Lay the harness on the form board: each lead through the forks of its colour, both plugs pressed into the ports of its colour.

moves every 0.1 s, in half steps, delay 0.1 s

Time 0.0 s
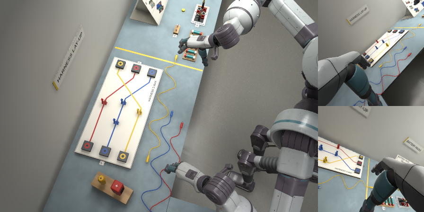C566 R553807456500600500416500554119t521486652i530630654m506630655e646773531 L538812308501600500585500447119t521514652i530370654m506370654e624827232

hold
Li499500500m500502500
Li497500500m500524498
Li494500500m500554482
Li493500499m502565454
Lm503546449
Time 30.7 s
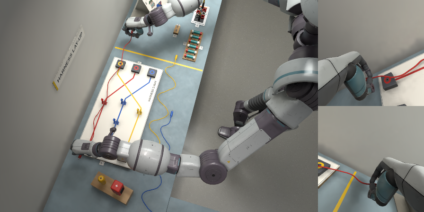C566 R472858526481598501410482539000t523548633i527567636m509556578e607783566 L419856347476597500597524490000t523453633i528434637m509445583e569815320

R517466471478516514500t503512494i502488492 L512466494528476510500
R518466473478516514500t503510496i502489494 L512464492529476512500m500500502
R517474471478516514500e524518508 L512474492529476512500
R516484474477516516500t503512494i502488492e524522503 L514484493529474512500
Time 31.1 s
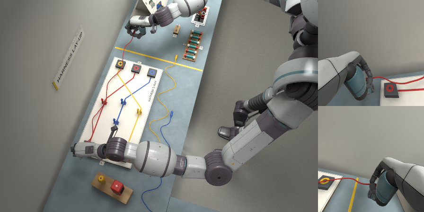C566 R475851519470595488417480552000t522548633i527567636m509556578e613787568 L421848346467593514594531513000t523453633i528434637m509445586e575822320

R512492476477516516500t503511494 L512492496529474512500m500500501
R513500477478516514500t503510495i502489493 L511498494529474512500
R515504477478516514500i502490494 L511506494528476510500m500500501
R515504477479516515500t503509496 L511506494528476510500
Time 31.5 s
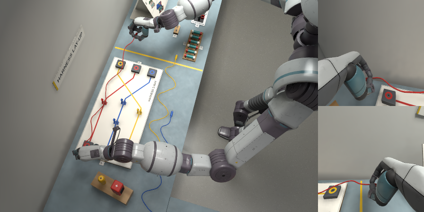C566 R478848513457587476426482565000t522548633i527567636m509556578e620794568 L423846344455585527586533539000t523453633i528434637m509446587e584832328

R513502477477516516500t503510495i502489493 L511504494529474512500
R515504477477516516500 L512504496529474512500
R515506477479516515500e522538486 L512506498528474510500
R515504477479516515500e519538485 L510504497526474511500
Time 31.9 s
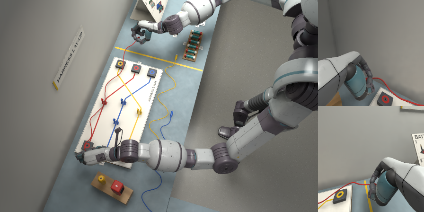C566 R480849509447579469435485574000t522548633i527567636m509556578e624801566 L425846344444576534576530557000t523453633i528434637m509446588e588839337

R512502476477516516500t503509496i502490494e520540483 L510506497527474513500
R514508475476516515500t503510495i502489493 L512508496529476512500
R513504473478516514500t504512494i503487492m500500501 L511506499529474512500e515522578
R514504475479516515500t503509496i502490494 L511504499528474510500e515516560
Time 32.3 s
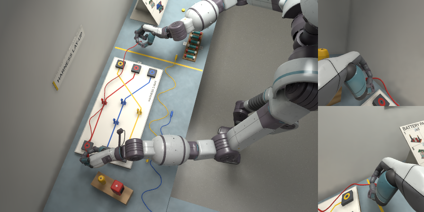C566 R482849504435567464445491583000t522548633i527567636m509556578e628809563 L427847343432563538563522575000t523453633i528434637m509446588e592846352

R514506475479518515500t503510495i502489493 L512508501528474510500e518514543
R514508475477518516500 L511506499528474510500e517512532
R513504473477516516500t503512494i503487492 L510504497529474512500e514510531
R513506473479516515500t503510495i502489493m500500499 L510504497529476512500e513508534
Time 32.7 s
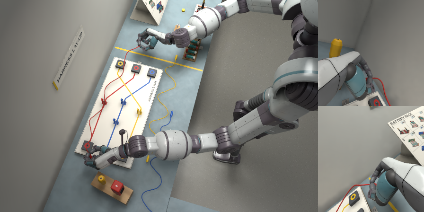C566 R485849498425554463456500590000t523548633i527567636m509556579e633818557 L429847342421550536547510588000t523453633i528434637m509446588e595849361

R513506473478516514500i502490494 L511506499529476512500e511508535
R513504473477516516500t503509496e527560443 L510504502528474510500e508506537
R513506473477516516500e537572427 L509506500528474510500e505504540
R514506475479516515500t503510495i502489493m500500501e538576417 L507504501528476510500e501502545
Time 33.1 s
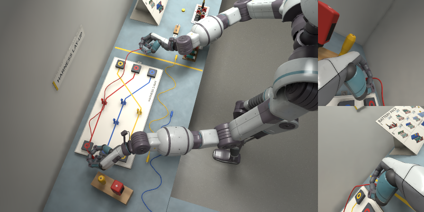C566 R487849493416540464465510593000t523548633i527567636m509556578e637828549 L431847342412537530530494595000t523453633i528434637m509446588e597850367

R510502481483514511500i502490494e530560428 L506502499522480509500e500500538
R506504486488510508500t503511495i502488493e522542443 L504502500514486506500
R503502492494506505500i502489493e512522467 L502500499506492503500e500500513
R501502497t503509496i502490494 L501502502
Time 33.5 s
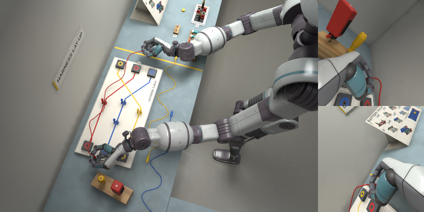C566 R489850489410529468472520594000t522548633i527567637m509556579e644840535 L432847341406527523518481597000t523453633i528434637m509446588e598851375

Lm500500499
hold
hold
hold
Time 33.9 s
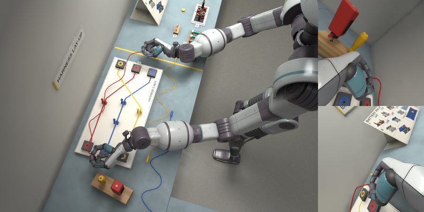C566 R489850489409528468473520594000t523548633i527567637m509556579e644841534 L432847341406526522517480597000t523453633i528434637m509445587e598851375

hold
R501500497
hold
hold
hold
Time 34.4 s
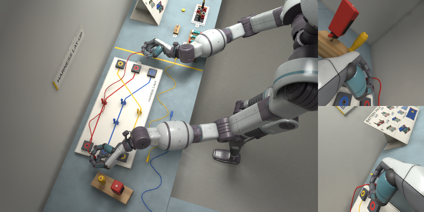C566 R489850488409528468473520594000t523548633i527567637m509556579e644841533 L432848341406526522517480597000t523453633i528434637m509445587e598851375

R491502491e499514476 L491502509e494498489
R479504481e498528447 L481504521e489496479
R467506467t503510495i502489493e491538417 L468510534e480490470
R458506459t503509496i502490494e477530417 L461512543498502501500e472486467
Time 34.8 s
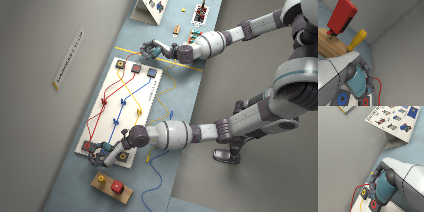C566 R486851486409528468473520594000t523548633i527567637m509556579e644844529 L430848344406526521517480597000t523453633i528434637m509445587e597850373

R456508453t503510495i502489493 L456514550e466482466
R454508454i502490494 L458514549497502499500e464480465
R455508456t503509496 L458512549e459478465
R458510459 L462514544497502499500e461478482
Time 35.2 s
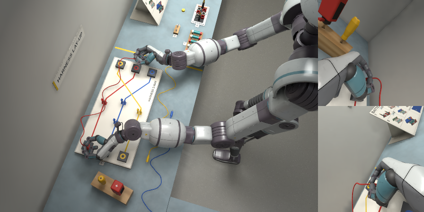C566 R477852477409528468473520594000t523548633i527567637m509556579e638848515 L421851354406526522517482597000t523453633i528434637m509445587e590847367

R470514468 L472516533498502501500e471484501
R480514479 L482518523e483492511
R492514493 L492516511e492496506
R498512496 L498514505
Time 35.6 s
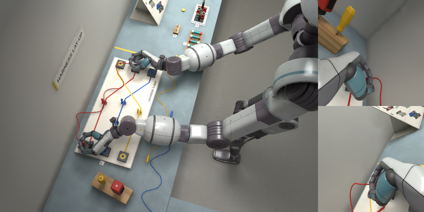C566 R471855471409528468473520594000t523548633i527567637m509556579e631848508 L415854360406526522518483597000t523453633i528434637m509445587e584843366

R500506500 L500506500
R500508500 L502508499
R501508502 L502508499
R500506500 L500504500
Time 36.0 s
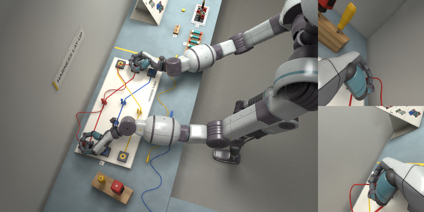C566 R471857471409528468473520594000t523548633i527567637m509556579e631848507 L416856360406526522518483597000t523453633i528434637m509445587e584843366

hold
Rt503510495i502489493 L500502500
Rt503512494i503487492
Rt503514493i503486491
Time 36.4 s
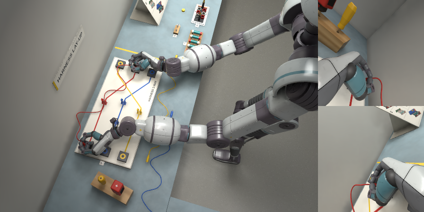C566 R471857470409528468473520594000t523548633i527567636m509556579e631848507 L416857360406526522518483597000t523453633i528434637m509445587e584843366

Rt504516492i504484490 Lt501495498i501506496m500500498
Rt504518490i504482488 L498500501
Rt504519489i504481487 L498504501t501493497i501507495m500500497
hold
Lt502495498i502506496m500500498
hold
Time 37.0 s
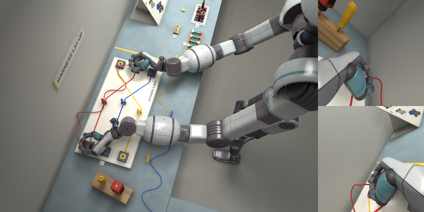C566 R471857470409528468473520594000t523548633i528566636m509556579e631848507 L415857360406526522518483597000t523453633i527434636m509445584e584843367

hold
Lt501496498i500505497m500500502
R502502504 L502500499
R503502505 L503502496
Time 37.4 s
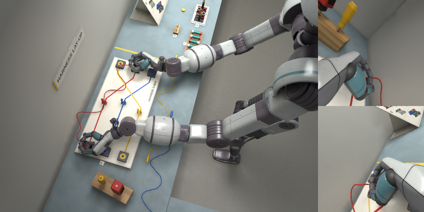C566 R471857470409528468473520594000t523548633i528566636m509556579e631848507 L415857360406526522518483597000t523453633i528434636m509445583e584843367

R506504503 L505504497
R509504500 L508504503
R511504499 L509504504m500500501
R509504504 L508504498m500500502
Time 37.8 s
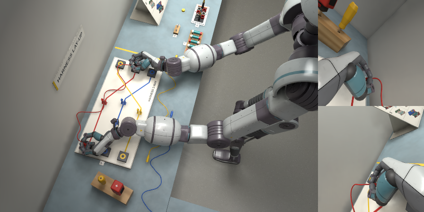C566 R472857471409528468473520594000t523548633i528566636m509556579e632848507 L417858360406526522518483597000t523453633i528434636m509445585e585844366

R508504507 L506500495t501495498i501506497m500500501
R509504504 L507500496t501494498m500500499
R513506503 L507500501i501507496m500500498
R514506506 L508500498t502493497m500500497
